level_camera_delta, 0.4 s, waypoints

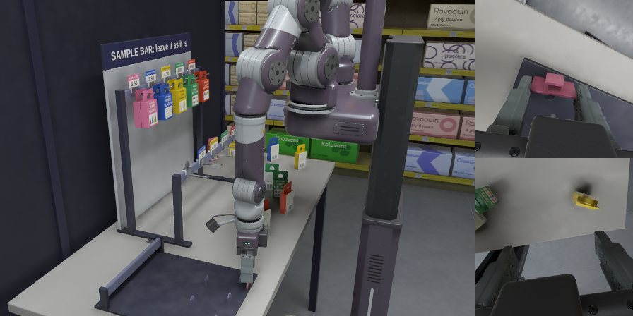R 239 401 1650, 0 100 0, 36 0 93, 94. L 32 634 906, 0 100 0, -12 0 -99, 53. Base. Camera 1480, 0 35 94, 100 -1 0

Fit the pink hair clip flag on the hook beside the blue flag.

R500500500 L420369526501542500490
